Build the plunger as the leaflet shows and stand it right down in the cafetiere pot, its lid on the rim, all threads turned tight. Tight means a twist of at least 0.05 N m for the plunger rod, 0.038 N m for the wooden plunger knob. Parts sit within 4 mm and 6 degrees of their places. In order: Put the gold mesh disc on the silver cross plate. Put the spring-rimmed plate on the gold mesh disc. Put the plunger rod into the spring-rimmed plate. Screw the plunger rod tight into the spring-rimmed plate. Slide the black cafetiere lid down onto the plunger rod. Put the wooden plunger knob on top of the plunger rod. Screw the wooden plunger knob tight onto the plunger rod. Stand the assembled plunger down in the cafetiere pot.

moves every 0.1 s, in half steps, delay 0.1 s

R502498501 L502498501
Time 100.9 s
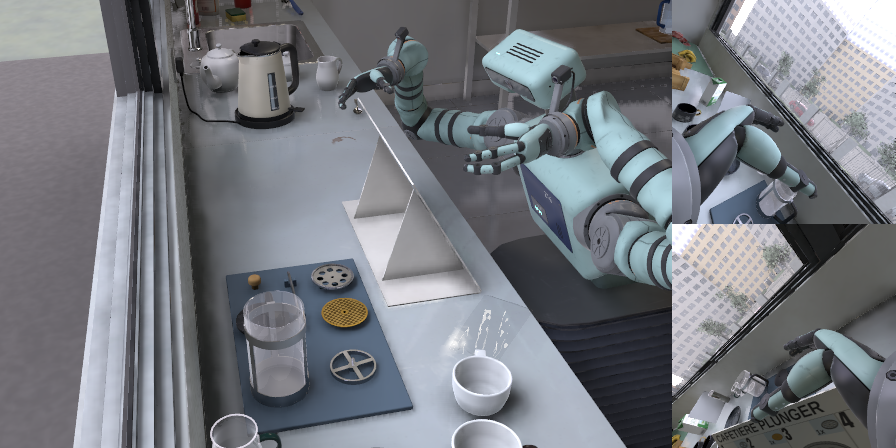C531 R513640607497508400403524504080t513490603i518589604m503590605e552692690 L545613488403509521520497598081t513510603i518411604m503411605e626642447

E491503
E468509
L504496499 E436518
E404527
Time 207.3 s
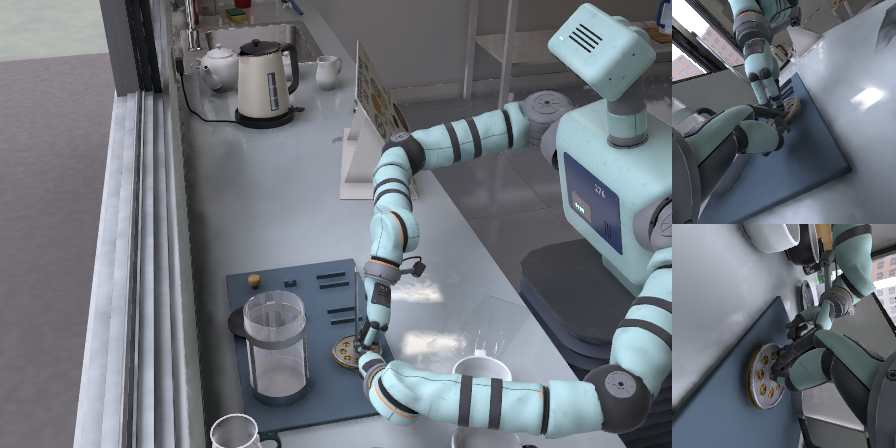C531 R505711498456590503495501400000t514534603i519542604m506550605e532668592 L508718477494594533535533413000t528434579i524408602m505466554e589681432

R495494495500614502500
R494496497502612502500e537490386 Li500507502
R496494499501574504500
R500494502501530504500
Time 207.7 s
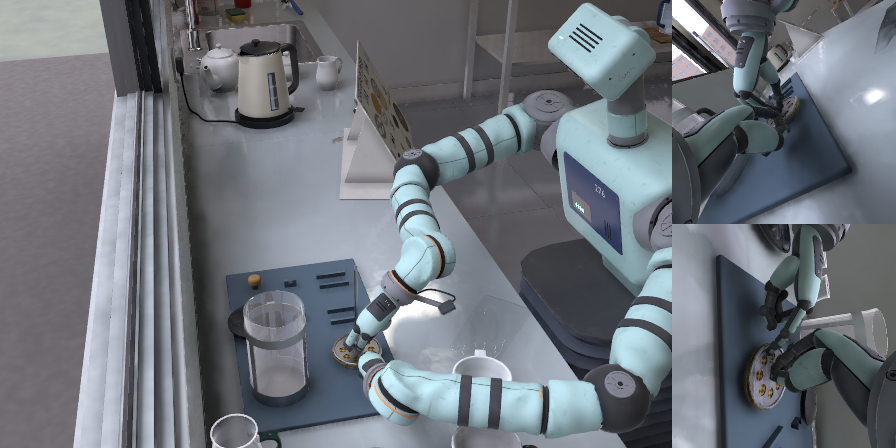C531 R504711497473590535422501438000t514534603i519542604m506550605e538667571 L508718478494594533535533412000t528434579i524406602m505466554e589681432

Li499509503
hold
Li499510503
Rt499509497m499491496
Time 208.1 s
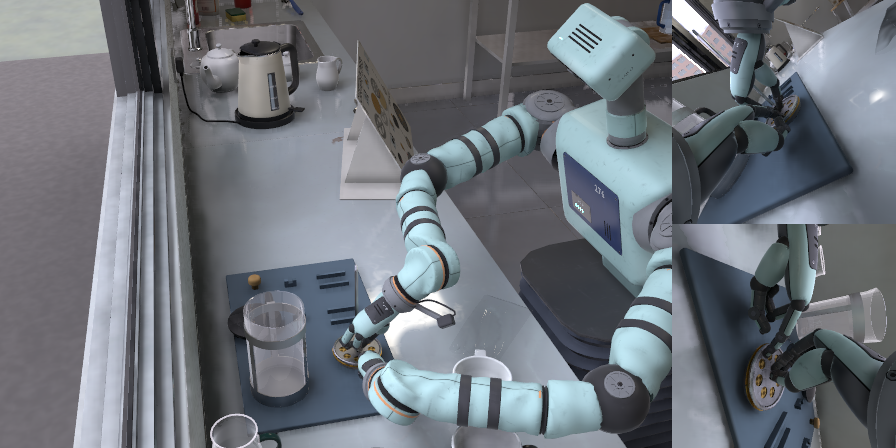C531 R504711497477589538414500449000t515534603i519542604m506550605e540667567 L508718478494594533535533412000t528434579i524406601m505466554e589681432

R499496504502498500500t500504499i500499500m499496499
R497496508502496500500t500499500i500501500m500501500 Li499510503
R497496508500494500500
R499498506500492500500t499499500i500502500m500502500
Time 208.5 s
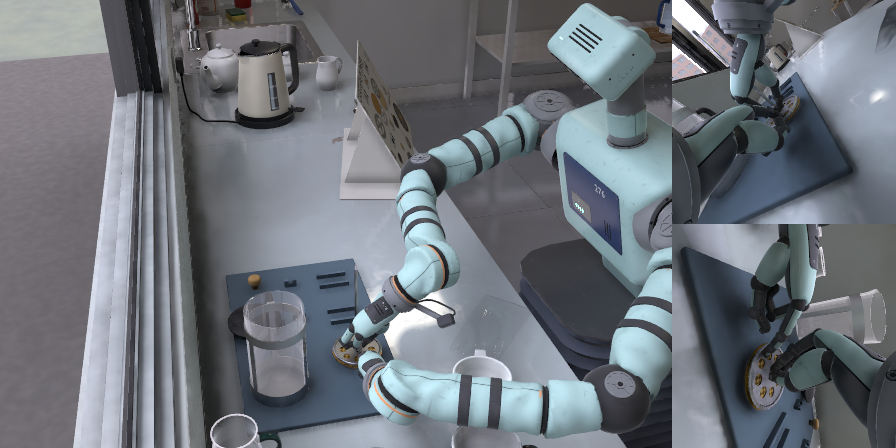C531 R504711497476589538415500447001t515533604i519542604m506551606e540666568 L508718478494594533535533412000t528434579i524407601m505466554e589681432

R501498506500462500500t499498500i500503500m500502500 Li499511503
R503498508502420500500t499495500i500506500m500504499
R505498511502396500500t498492500i501511500m500504499e469498601
R504498513500390498500t497493500i500512501m500502500 Li499510503
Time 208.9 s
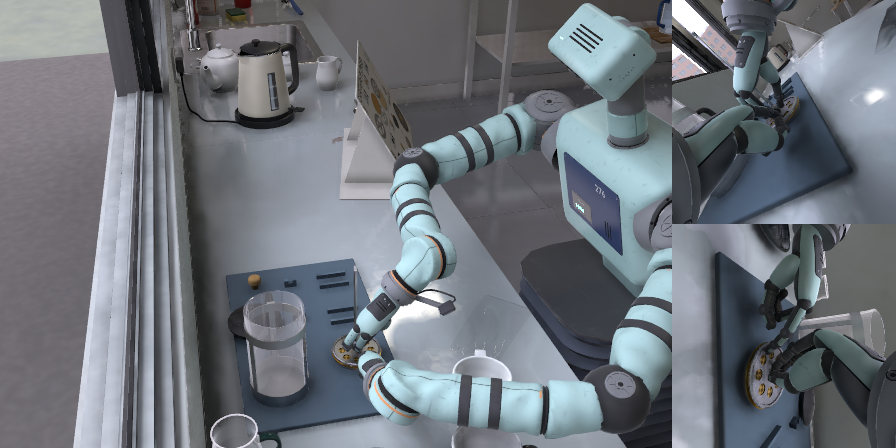C531 R504711498465589529436500423007t515530604i519546604m506553605e536667578 L508718478494594533535533413000t528434579i524408602m505466554e589681432

R503498510500392498500t498496500m499500500 Li499510503
R501498508500396498500i500502501
R499496508498400500500t500504500i501497500m499495500
R495494507498404500500i501496500
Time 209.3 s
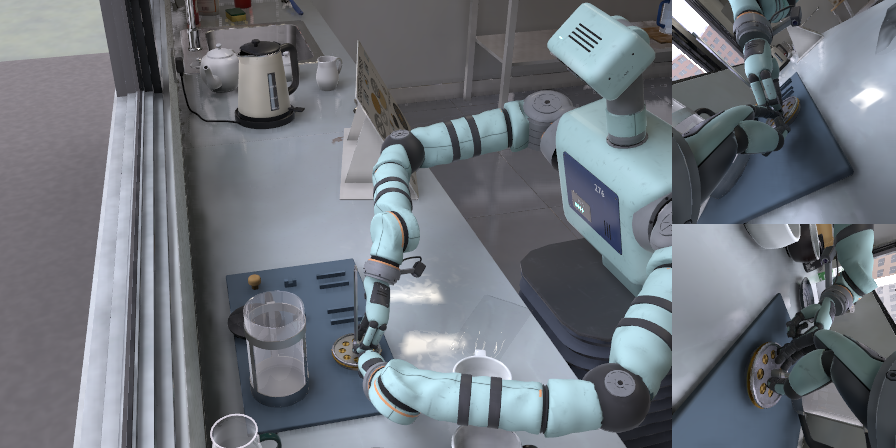C531 R505711499455589496512502401019t513524604i519556605m505555605e532666595 L508718478494594533535533412000t528434579i524408602m505466554e589681432

R495496507498404498500i500496500m500496500
R497496506496398497500t500503500i500496500m500495500
R497496504496400497500i500496500m501500500
R500496500496438499500t500502501i500496500m500501500
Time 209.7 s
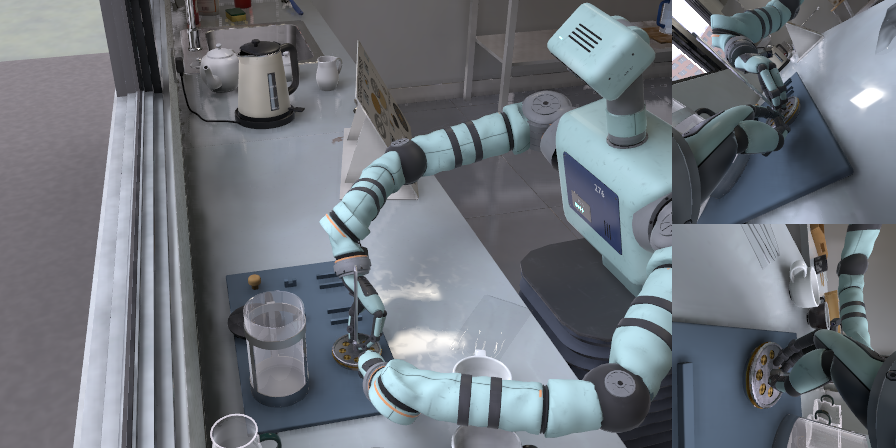C531 R504711499470590467576501435010t513528604i520551605m505551605e533671590 L508718478494594533535533413000t528434579i524408602m505466554e589681432

R504498499498488500500t500499500i500496500 Li499509503
R504496501502544500500t499498500i500496500
R506498499502588500500t499499500i500495500 Li499508503
R506498497500600502500i500495500
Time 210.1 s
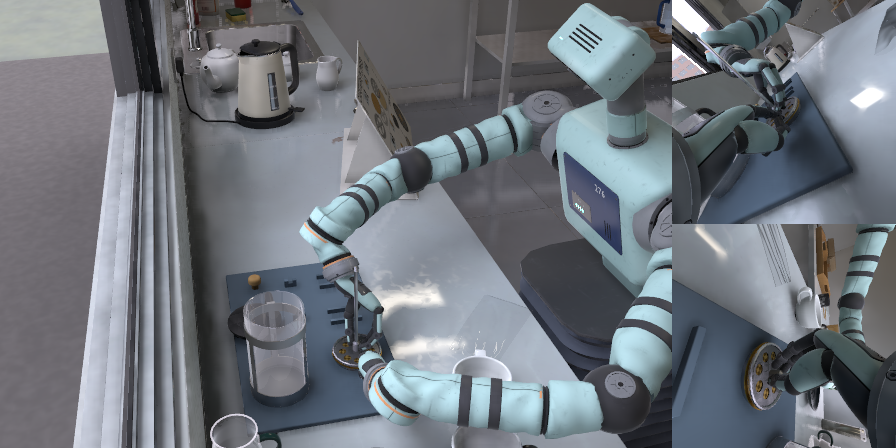C531 R504711499475590463583501444009t513528604i520547605m505552605e534671586 L508718477494594533535533413000t528434579i524409602m505466554e589681432

R506496497498596502500t500504499i499499499m500498499
R505496495498592500500t501511497i498497498m500494498
R505498493498590500500t502516495i498495497m500491497e500492482 Li500507502
R501496494498592500500t501514495i499494498m500491497e507514461
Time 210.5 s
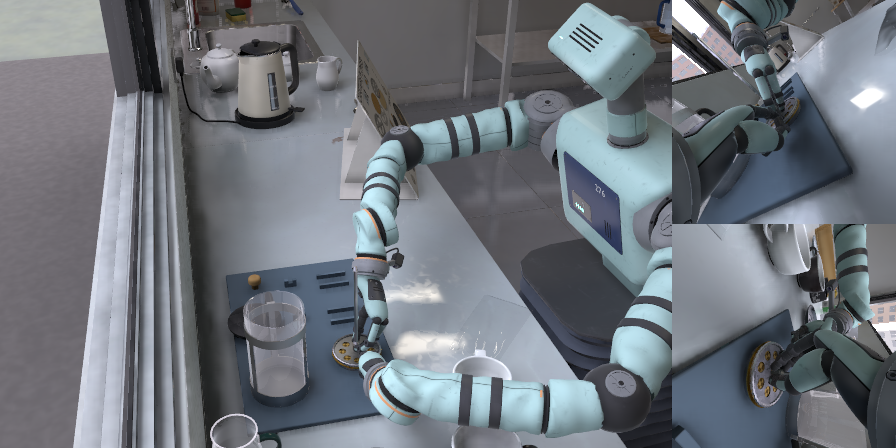C531 R504711499456589491523502403004t513531604i520544605m505552605e532664596 L508718478494594533535533413000t528434579i524409603m505466554e589681432

R497496496498602502500 Li500507502
R495496495500612502500t500508497i499496498m499493497
R495496495500614502500t500502499i499499499m499498499
R496496497502602502500t500499501i500501500m500500499
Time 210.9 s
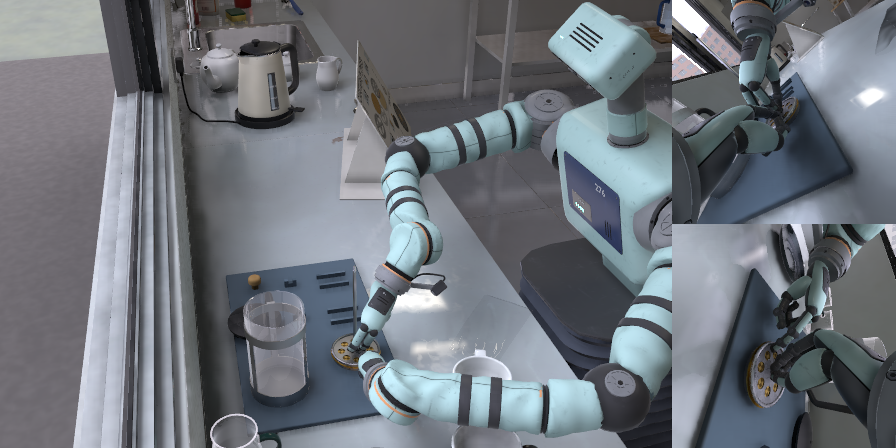C531 R504711498462590523449501414001t514534603i520542604m506551606e534665582 L508718478494594533535533413000t528434579i524407602m505466554e589681432

R498494502502560502500t500498500i500502500m500501500
R501496504500506502500t500497500i500502500m500501500
R503496508500450502500t499497500i500503500m500502500e477498551 Li499510503
R507498509500408500500t499496500i500504500m500504499e466498592
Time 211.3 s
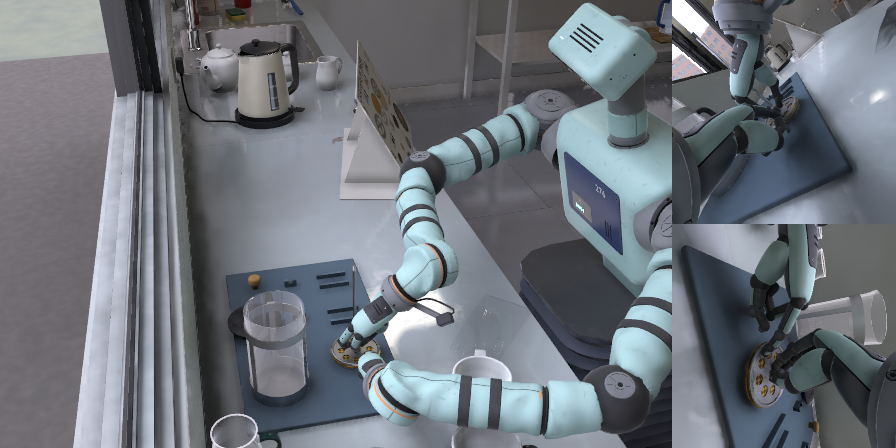C531 R504711497475589537417500444005t514531603i520545604m505553606e539666569 L508718478494594533535533413000t528434579i525406601m505466554e589681432

R507498511500390498500i500504500m500502500e470502603 Li499510503
R507498511500386500500t500499500i499503500e479502594
R505498509500394500500i499501500m500499500
R501496508498402498500t500498501i500502501m500498500
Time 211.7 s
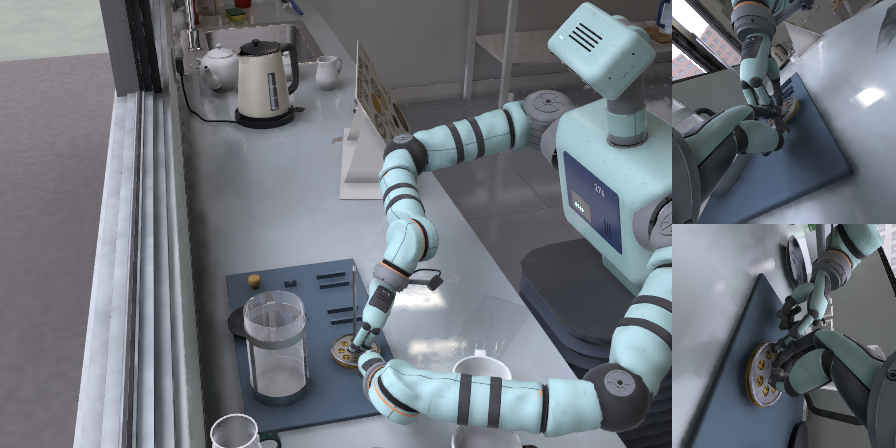C531 R504711498456589511479501402012t513528604i520549604m505556606e533665590 L508718478494594533535533412000t528434579i524408602m505466554e589681432

R499496508498404498500t500502501i501498501m500494500
R497496508498404500500
R495496505498402500500t500504500i500495500m500494499
R496496503496398497500t500505500i500494500m500494499 Li499510503
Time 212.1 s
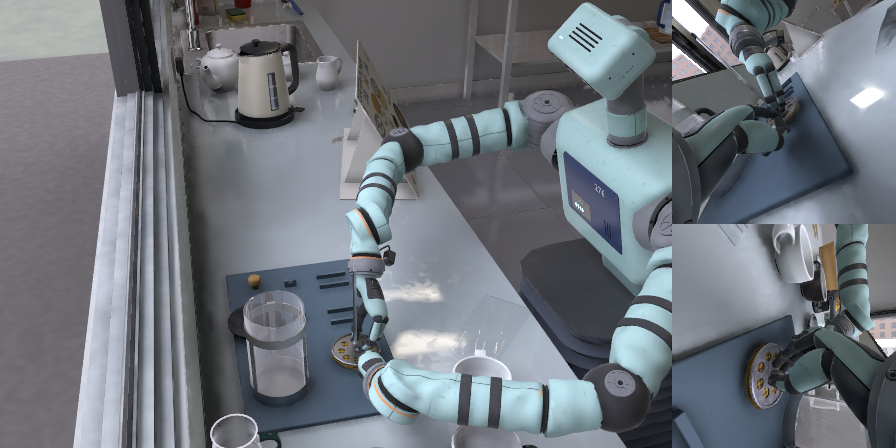C531 R504711499460589479550502413009t513529604i520549605m505551606e532667596 L508718478494594533535533412000t528434579i524408602m505466554e589681432

R498496502496406497500t499500500i500495500m500499499
R504496501496448497500t499504499i499499499m500497499
R506496499498500500500t500511496i499497498m500495497
R504496499500556502500t501517493i498496497m499493496
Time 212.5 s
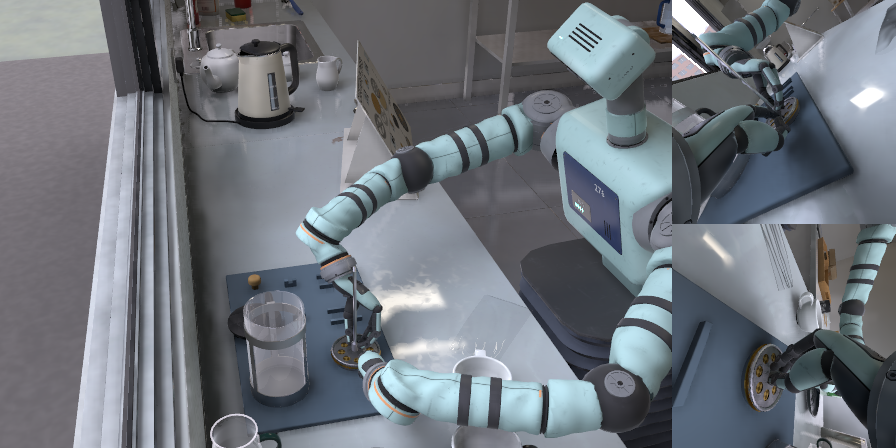C531 R504711499481589459591500458005t513529605i520543605m505549605e535669581 L508718478494594533535533413000t528434579i524408602m505466554e589681432

R504496499502592500500t500513495i499497498m499494497 Li499508503
R506496497498596500500t499509497m499493497
R507496495496592501500t499509497m500490496
R507496495498590500500t500510496i499497499m500489495
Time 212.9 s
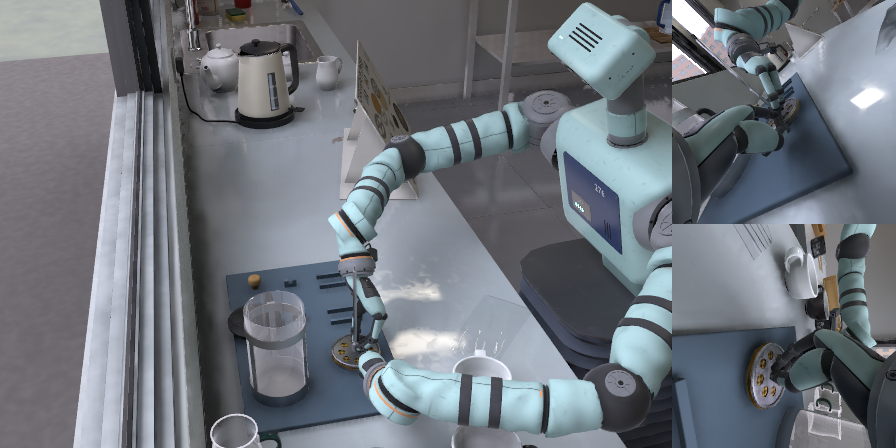C531 R504711499461589477553502415000t514534603i519542604m505550605e532668595 L508718478494594533535533413000t528434579i524409603m505466554e589681432

R505496495498588500500e501494478 Li499507502
R501496496498592500500t500511496i499496499 Li499507502
R497496496498604502500 Li499507502
R495496495500612502500t500507498i500498499m499493497
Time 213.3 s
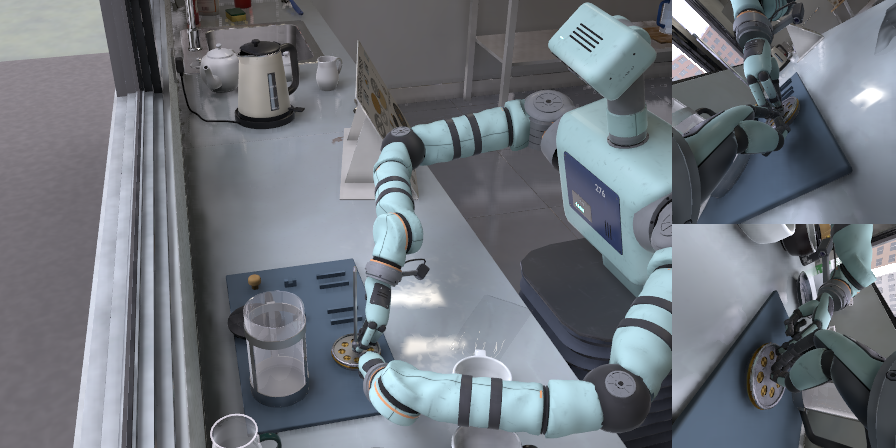C531 R504711498456590507487501401000t514534603i519542604m506550606e532664591 L508718478494594533535533413000t528434579i524407602m505466554e589681432

R495496495502614502500t500502499i500500499m500498499
R494496497502598502500t500499500i500501500m500501500
R498494502502554502500t500499500i500502500m500501500
R501496506502500502500t500498500i500502500m500501500 Li500510503
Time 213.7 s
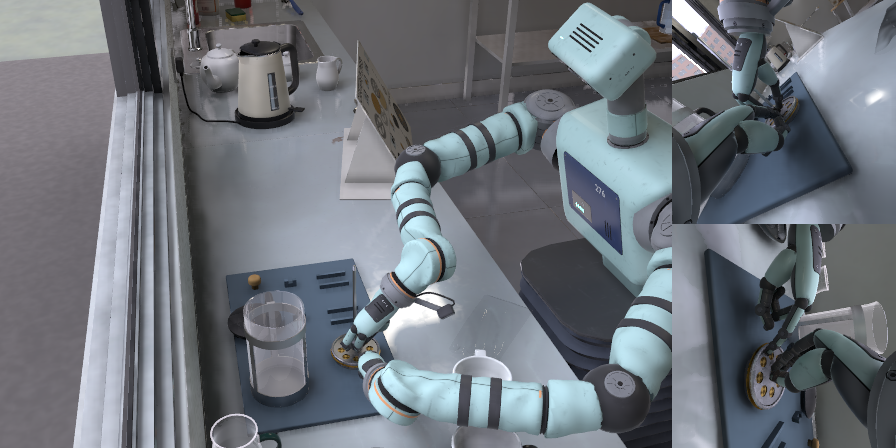C531 R504711497474590536419501442002t514533604i519543604m506552606e538664570 L508718478494594533535533412000t528434579i524406601m505466554e589681432

R503496508500446502500t500497500i500503500m500502500
R507498511500406500500t499494500i500508500m500504499e465500594 Li499511503
R507498511500390500500t498492500i500510501e470498603
R505498509500388500500t498495500i500511501m499501499 Li499510503
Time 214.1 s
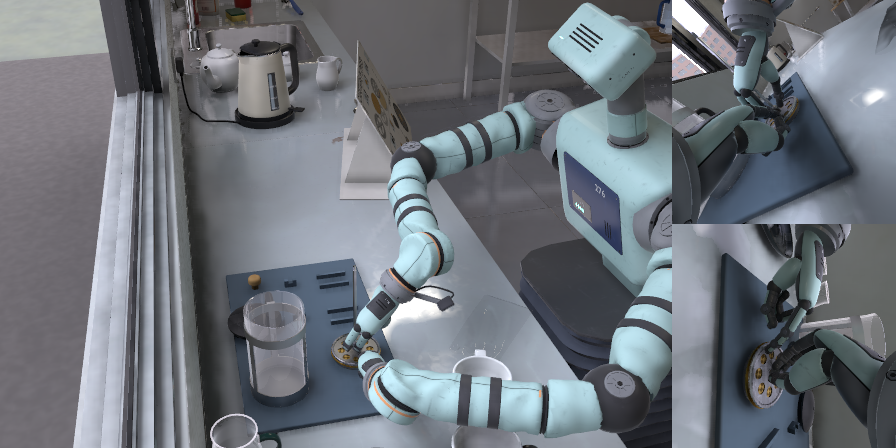C531 R504711498463589527441500419008t514530604i519547604m506554606e535664580 L508718478494594533535533412000t528434579i524407602m505466554e589681432

R503496508500394500500t499497501i501505501m499499500
R501498510500400500500t500501501i501501501
R497496508498404500500t500504500i501497500m500495500
R495496505498406498500t500505500i500496500m500495500
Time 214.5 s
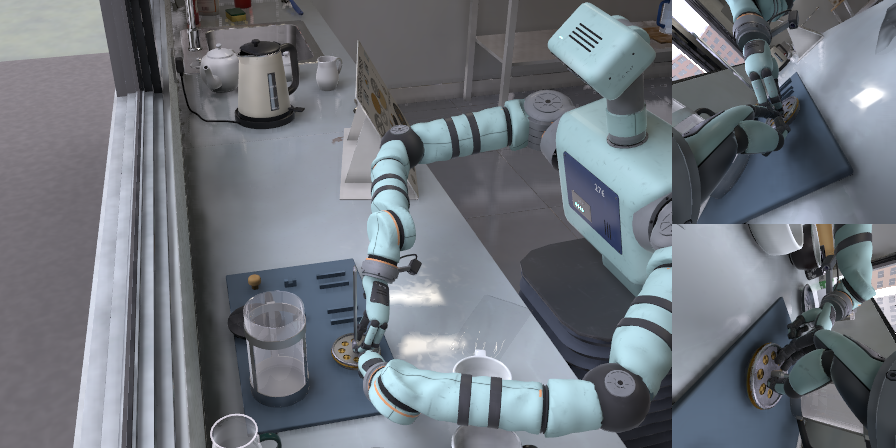C531 R504711499455589493518502402018t513524604i520556605m505555605e532663595 L508718478494594533535533412000t528434579i524408602m505466554e589681432

R495496505498402498500t500505500i500495500m500495500
R497496506496396497500t500504500i500496500m500495500
R499496504496410497500t500501500i500495500m500499500
R502496500496452499500t500499500i500495500
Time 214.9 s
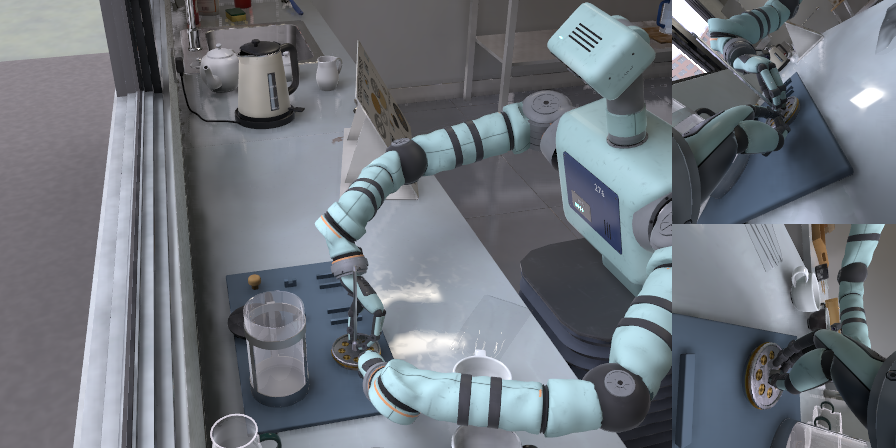C531 R504711499473590465580501440008t513529605i520551605m505550606e534670588 L508718478494594533535533412000t528434579i524408602m505466554e589681432

R504496499498504502500i500495500m500501499
R504498499502560502500i500495500
R506498499502594500500t499504499i500499500m500499500
R506496497498596500500t500510497i499498498m500495498
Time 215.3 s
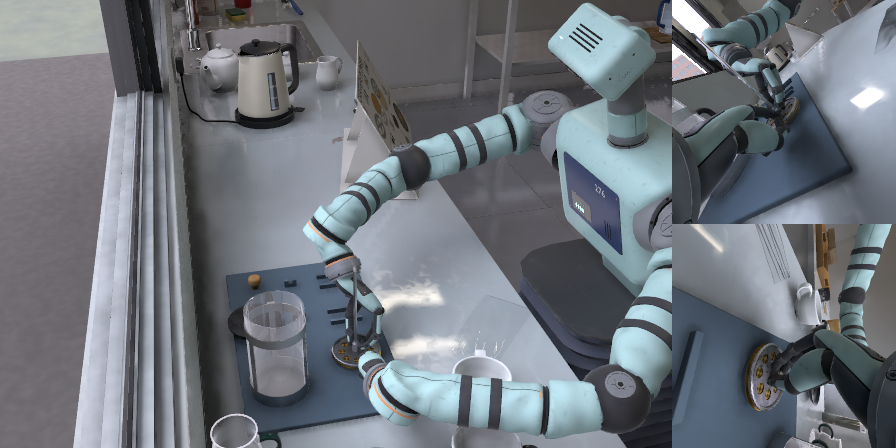C531 R504711499472589465580501439007t513528605i520545605m505550605e534670588 L508718477494594533535533413000t528434579i524408602m505466554e589681432

R507496495498592500500t501515495i498496497m499492497
R505496495498590500500t501515494i498495497m499490496 Li500507503
R503496494498588502500e501494478
R501496494498592502500t500510496
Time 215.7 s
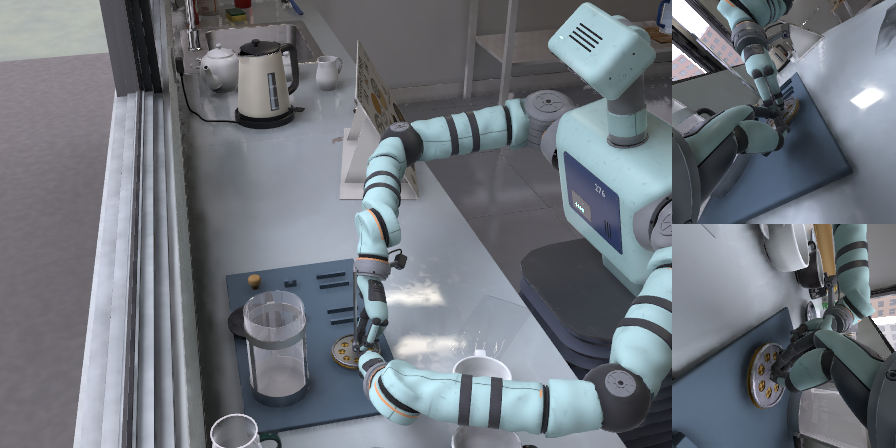C531 R504711498456589492520501402000t514534603i519542603m505551606e531661595 L508718478494594533535533413000t528434579i524408602m505466554e589681432

R497496494498604502500t499508497m499489495 Li500507502
R495494495500612502500
R494494497502614502500 Li499507502
R496496499502596502500m500488494e538488396
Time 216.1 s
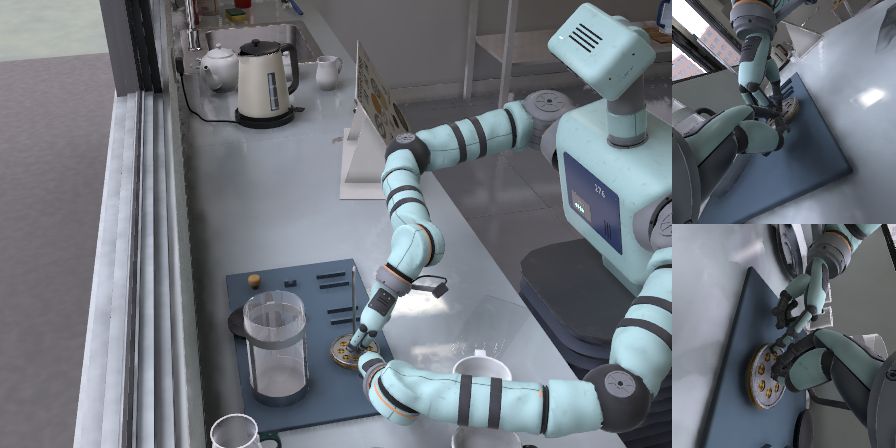C531 R504711498463590524446500416000t514536603i518541603m504551606e534663581 L508718478494594533535533413000t528434579i525406602m505466554e589681432

R500494502502552502500
Rt498506498i500498500m500490495 Li499510503
Rt497508497m500489495 Li499511503
Li499512503
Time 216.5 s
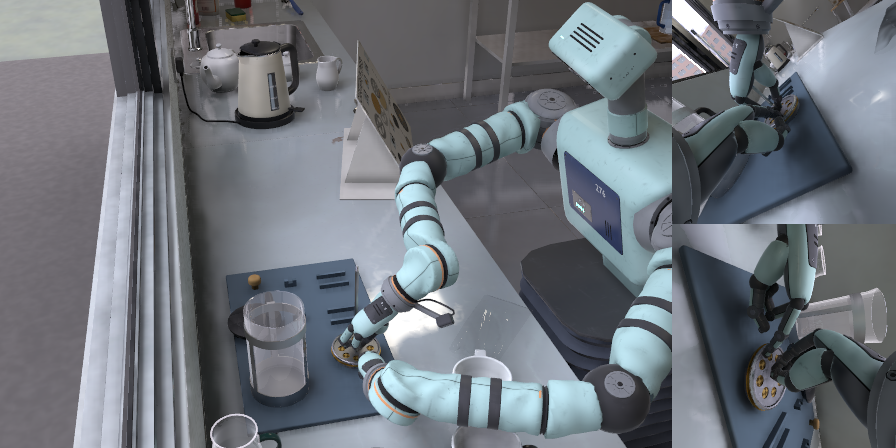C531 R504711497477589539415500448000t515535603i519541603m505550605e539661567 L508718478494594533535533412000t528434579i524405601m505466554e589680432

Ri499498499 Li499512503
Li499512504
hold
hold
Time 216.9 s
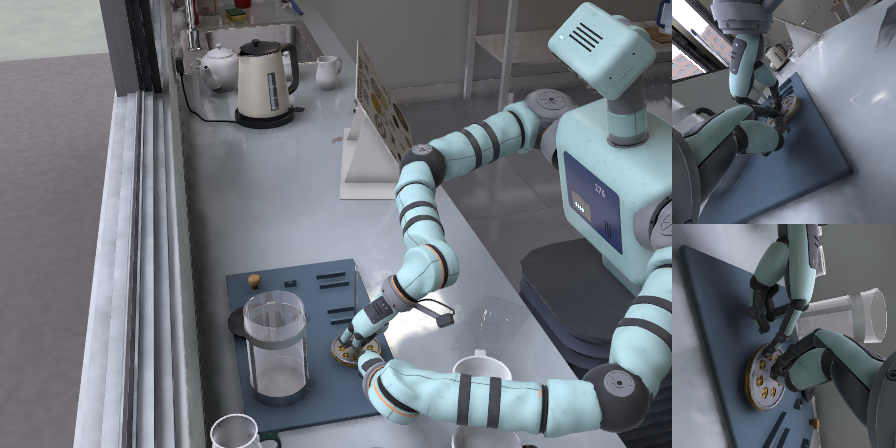C531 R504711497476589539415500448000t515535603i518540603m505550606e539661567 L508718478494594533535533412000t528434579i524406601m505466554e589680432

Rt497506497i500498499m500492496 Li499513504
R499498506500496500500t499502499i500499500m500498499 Li499514504
Rt500499500i500501500m500501500
R499496506500488500500t500499500i500502500m500501500
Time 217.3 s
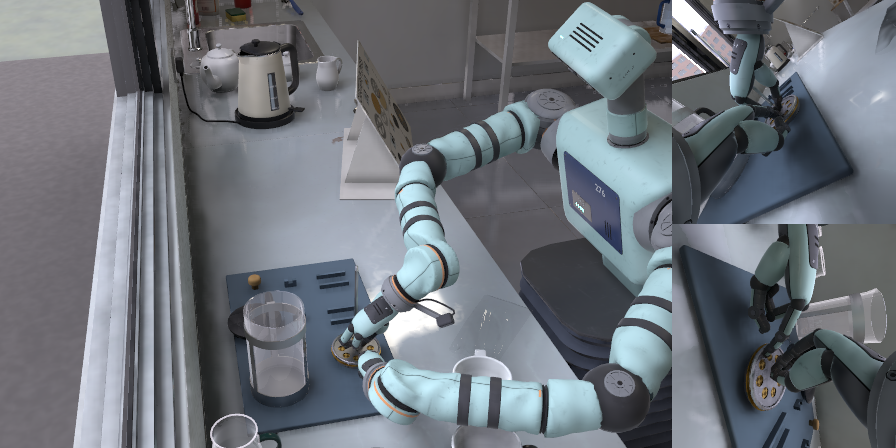C531 R504711497476589538415500447000t515535603i519540603m505550606e539661568 L508718478494594533535533412000t528434579i524406601m505466554e589680432

R501496506502452500500t500498500i500502500m500501500 Li499514504
R503498508502414500500t500497500i500503500m500501499 Li499514504
R504498513500394500500t499494501i500508501m500504499e468502603
R504498513500390498500t498492501i501511501m500504499
